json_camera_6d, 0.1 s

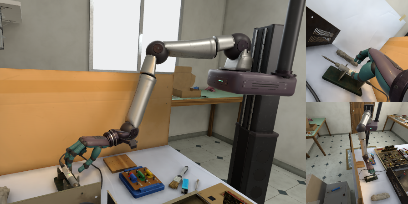R -265 218 709, -56 79 -24, -56 -58 -60, 36, tips 15 21 124, 24 72 125, 6 72 125, -10 40 66, -21 39 59. Base. Camera 465, 7 -98 -20
{"arm": {"position": [-0.265, 0.218, 0.709], "rotation": [0.614, 0.197, -0.765, -0.558, -0.576, -0.597], "gripper": 0.036, "thumb": [0.015, 0.021, 0.124], "index": [0.024, 0.072, 0.125], "middle": [0.006, 0.072, 0.125], "ring": [-0.010, 0.040, 0.066], "little": [-0.021, 0.039, 0.059]}, "base": [0.000, 0.000, 0.000]}

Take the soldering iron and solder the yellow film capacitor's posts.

{"arm": {"position": [-0.272, 0.236, 0.709], "rotation": [0.607, 0.188, -0.772, -0.564, -0.583, -0.585], "gripper": 0.036, "thumb": [0.015, 0.021, 0.124], "index": [0.024, 0.073, 0.125], "middle": [0.006, 0.072, 0.125], "ring": [-0.010, 0.040, 0.066], "little": [-0.022, 0.039, 0.059]}, "base": [0.000, 0.000, 0.000]}
